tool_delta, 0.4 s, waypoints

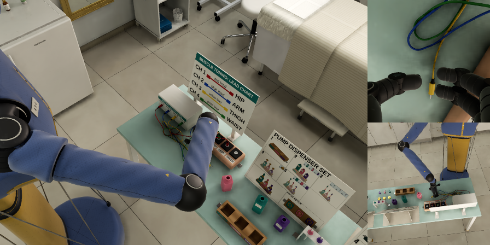R 95 1482 865, 5 100 3, 47 -5 88, 21, tips 0 -22 158, 15 21 161, -15 22 160. Base. Camera 2337, 0 80 60, 100 0 0

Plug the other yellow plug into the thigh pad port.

R492505509497500488499t500499500i500500500m500500500 B500500500
